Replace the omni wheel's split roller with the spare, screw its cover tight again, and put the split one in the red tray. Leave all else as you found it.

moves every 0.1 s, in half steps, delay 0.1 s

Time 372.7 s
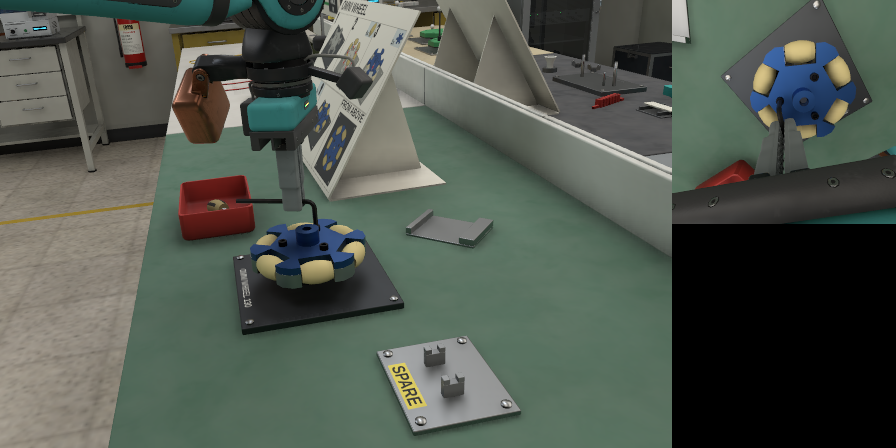C523 R487565412500600500481500402004

R505498515500590502500
R509498520500622502500
R515498520501630502500
R518498515502632499500
R523498511501636499500
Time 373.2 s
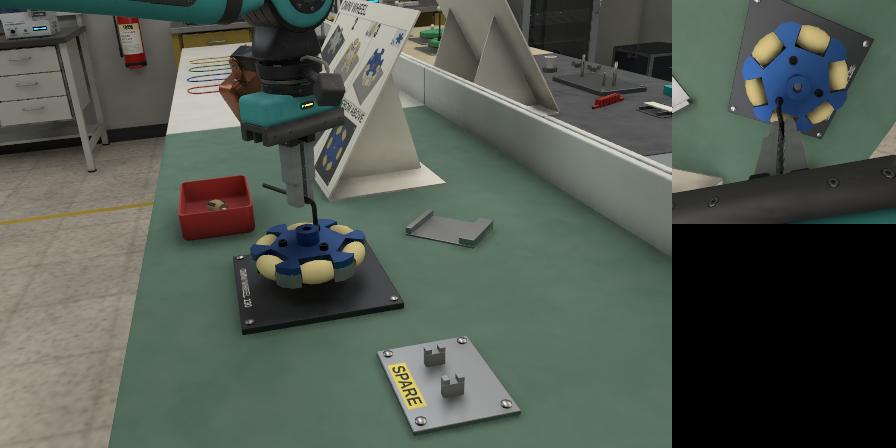C523 R489565415499600500428499431004

R525498506501638498500
R525498501501638498500
R525498493500638498500
R523498488500638498500
R522498483500638500500
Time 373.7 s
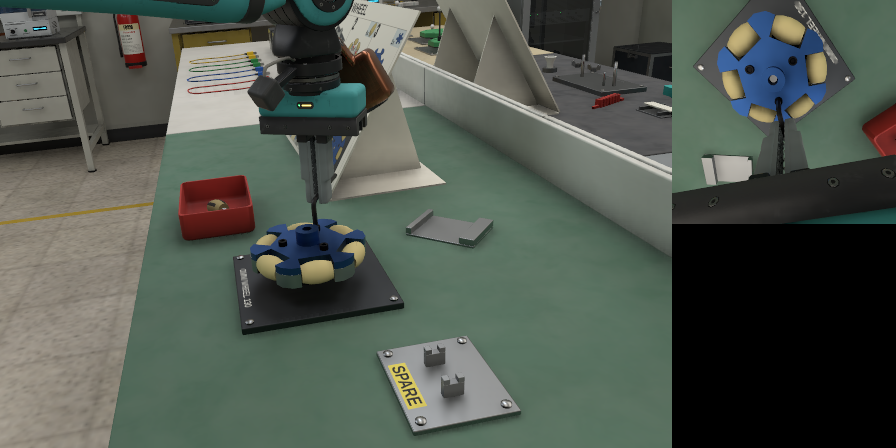C523 R495565416500600501407499538004

R518500479498638501500
R513500476497638500500
R506498472498636499500
R501498470498636499500
R495498470500638500500
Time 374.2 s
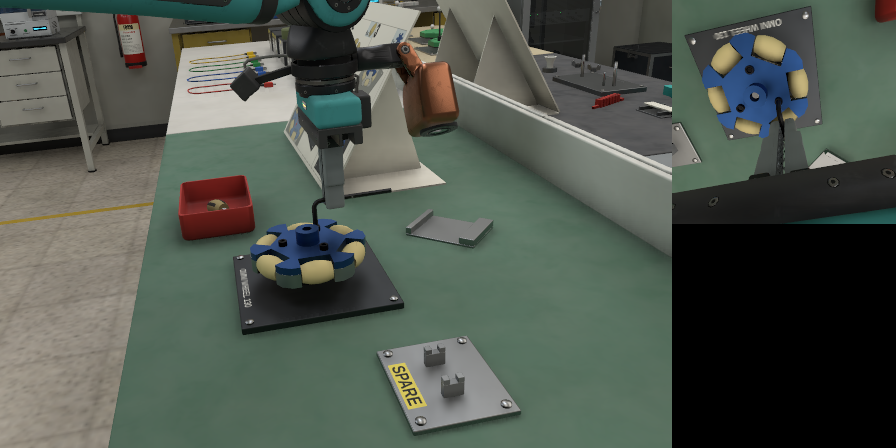C523 R499565412500600501486499599004

R491500472500638502500
R485500474498636502500
R480500478499634503500
R476500482498632501500
R476498488499630501500
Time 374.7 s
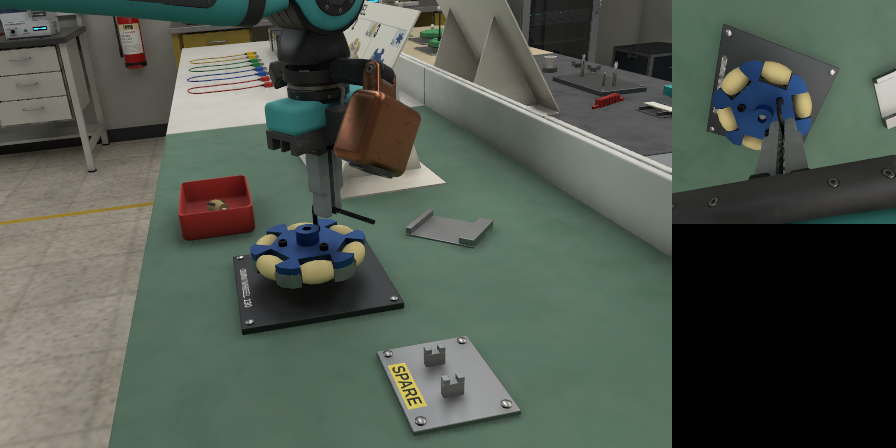C523 R497565406501600501579499562004

R474500493499630502500
R473500498501632503500
R471500501502632502500
R472498509500632502500
R478498509500618502500
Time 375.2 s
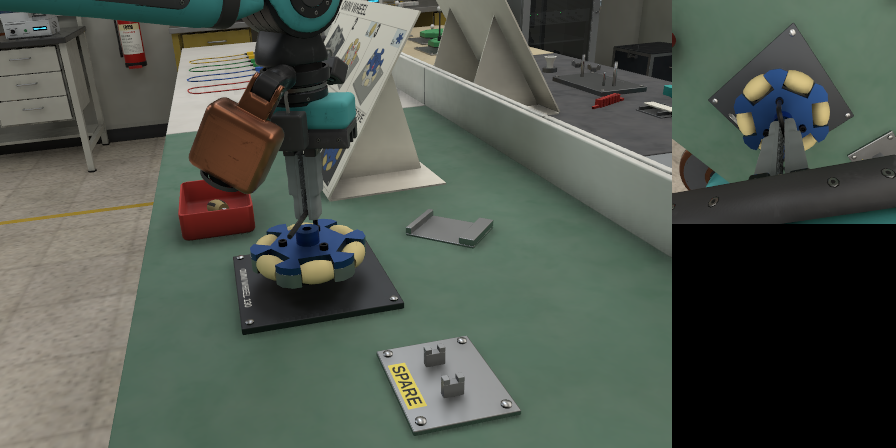C523 R491565405501600500594499467004

R486498509501578502500
hold
R497498500
hold
hold
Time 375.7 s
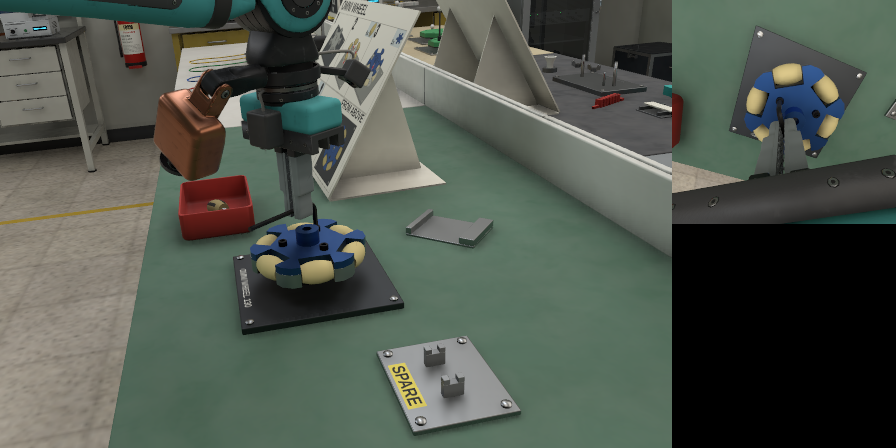C523 R489565407500600500571500430004

R500492497500486500500
R503486494500466500500
R510484490500430500500
R517488489500400500500
R521496491499380498500
R524498496499372498500
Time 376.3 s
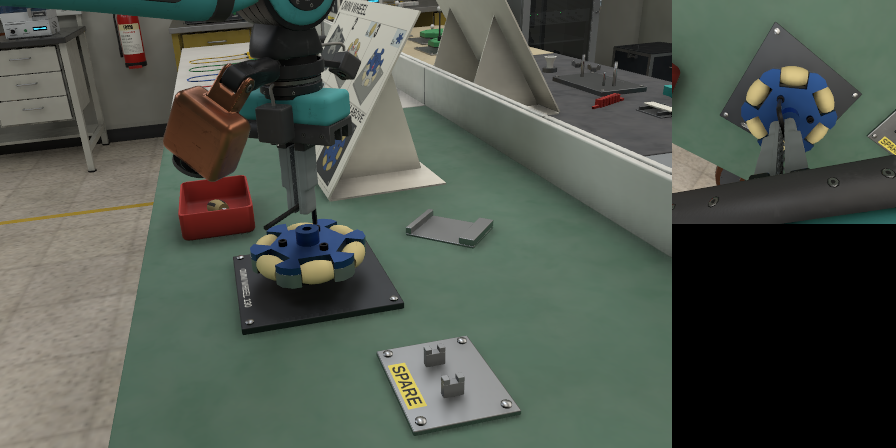C523 R491563406500600500591501459004

R523498501500368498500
R524496505500366498500
R521496510500366498500
R518496515501366498500
R516498520500366500500
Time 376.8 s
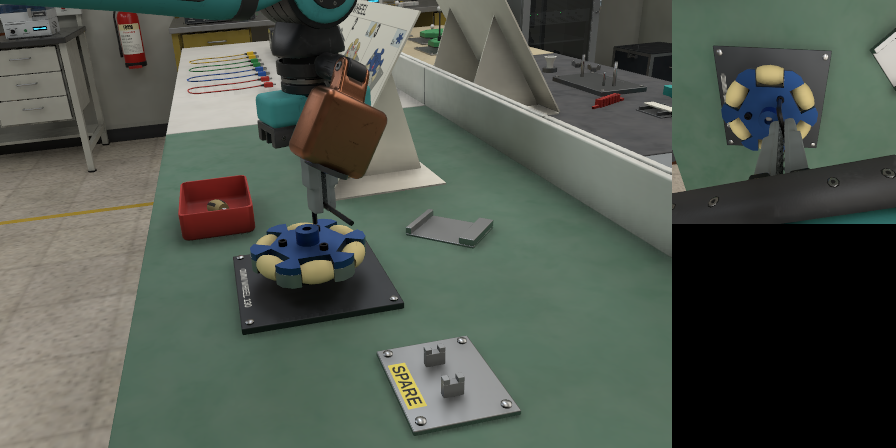C523 R496563406500600500584500554004

R511498523500364500500
R507498524500362500500
R500496526502360499500
R494498525502360500500
R489498523502360500500
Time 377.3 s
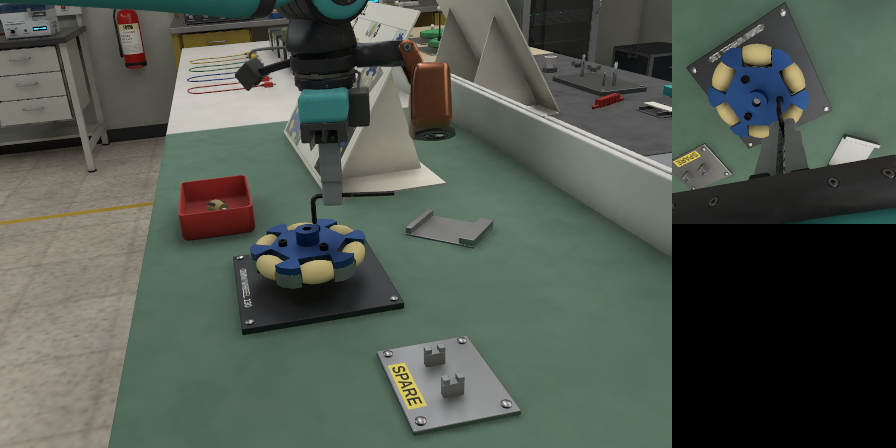C523 R499563411500600499495501600004

R484498521502362499500
R480496517501362498500
R476496514500360500500
R473498509500362500500
R474498502501364502500
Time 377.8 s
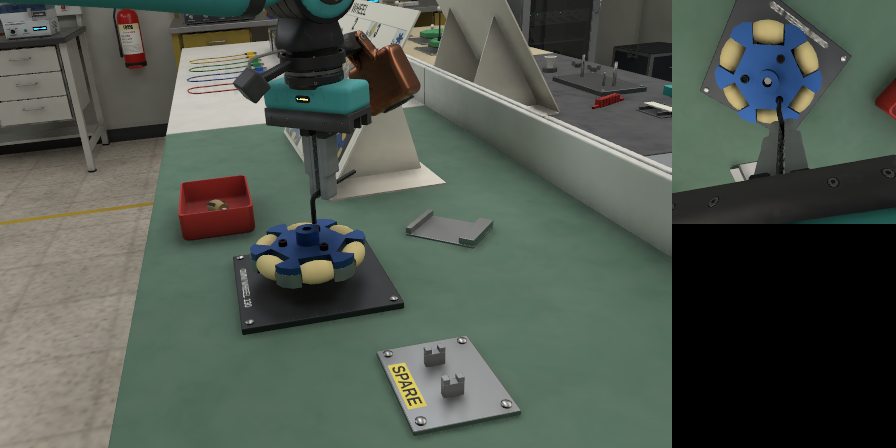C523 R495563416501600500411501545004

R474498496500366502500
R474496493500366500500
R476498488500366500500
R477496483500366500500
R482498479500372500500
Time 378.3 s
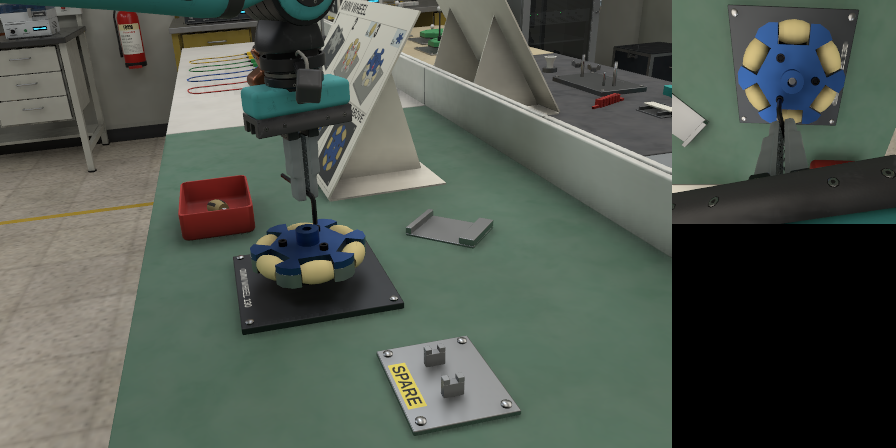C523 R490564416501600500416501446004

R488498480500388500500
R491500484498412501500
R495500489498440501500
R498502492500466500500
R499506496500490500500
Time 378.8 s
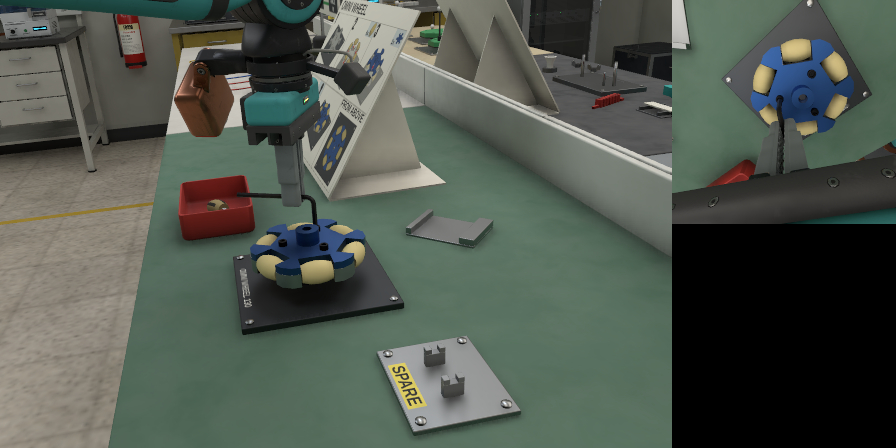C523 R487564412500600500479500402004

R500508498500504500500
R498506500500508500500
hold
R498500498
hold
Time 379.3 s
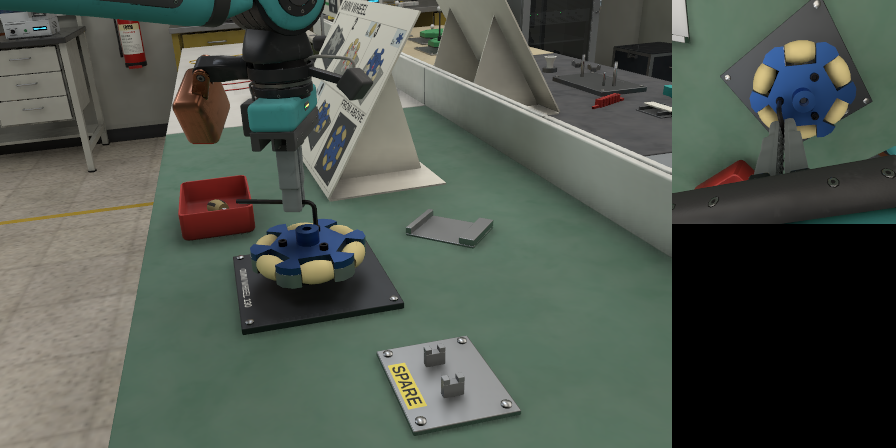C523 R487565412500600500481500402004

hold
R499500506500544500500
R505498515500590502500
R511498520500622502500
R515498520501630502500
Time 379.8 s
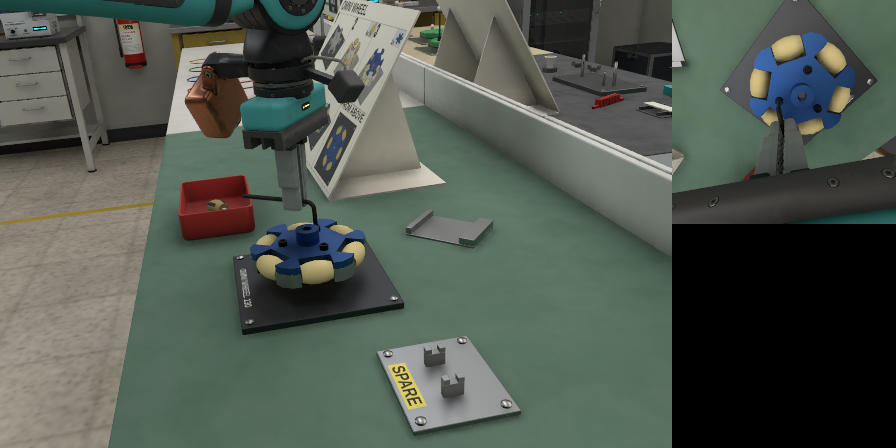C523 R488565413500600500451500413004

R519498516502632499500
R523498511501634499500
R525498506501636498500
R525498501501638498500
R525498494500638498500
